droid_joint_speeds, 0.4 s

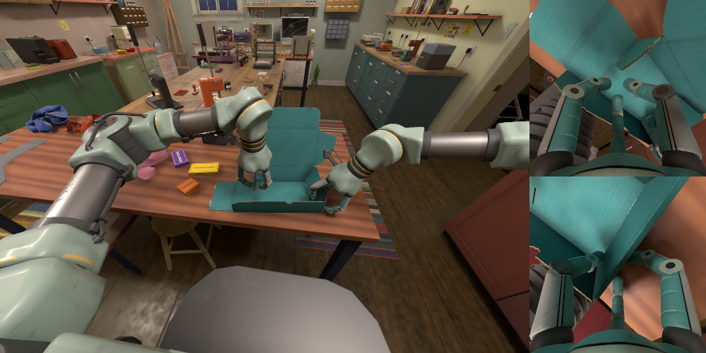R joints 111 39 -120 108 -84 55 -56, 490 -112 31, 6 40 -92, 17 -91 -39, 43, tips 0 -29 147, 26 15 147, -25 15 147. L joints 92 27 -80 108 -136 122 31, 490 91 81, 15 -1 -99, 98 -11 15, 22, tips 0 18 147, 17 -10 147, -17 -9 147. Torso joints 284. Base. Camera 109 11 465, 72 11 -68, 14 -99 0

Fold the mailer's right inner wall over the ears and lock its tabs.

[0.00, 0.00, 0.00, -0.01, 0.00, 0.00, -0.01, 0.72, 0.000, 0.000, 0.000, 0.000, 0.000, 0.000, 0.000, 0.000, 0.000, -0.12, -0.21, 0.36, -0.44, 0.10, 0.17, 0.84, 0.86, 0.000, 0.000, 0.000, 0.000, 0.000, 0.000, 0.000, 0.000, 0.000, 0.000, 0.000, 0.000, 0.000]
